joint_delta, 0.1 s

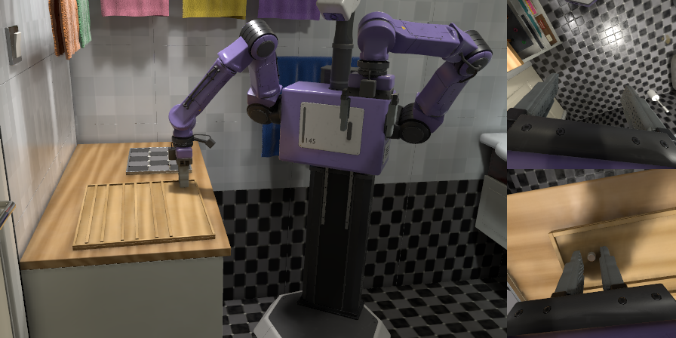R joints 147 -13 -43 135 64 -46 -14, 308 -423 25, 0 0 -100, 81 59 0, 27. L joints 152 28 49 84 0 -116 77, 486 172 318, 0 0 -100, 0 100 0, 94. Torso joints 653. Base. Camera 1621 366 597, -87 -36 -33, -39 92 3

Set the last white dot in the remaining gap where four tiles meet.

R500501501499499501496492 B500500500
